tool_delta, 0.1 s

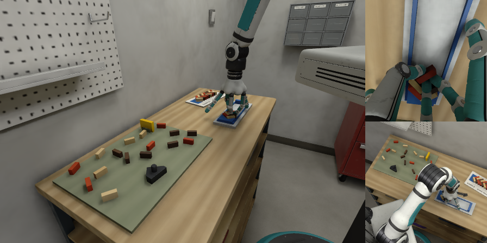R 204 353 795, 0 100 0, 26 0 -97, 12, tips 0 -15 147, 94 -30 143, 9 12 146, -7 11 146, -102 -33 139. Base. Camera 1207, -1 45 90, 100 3 0

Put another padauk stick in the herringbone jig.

R501500500500500500505t500497499i500500500m502503500r497503500l500500500 B500500500
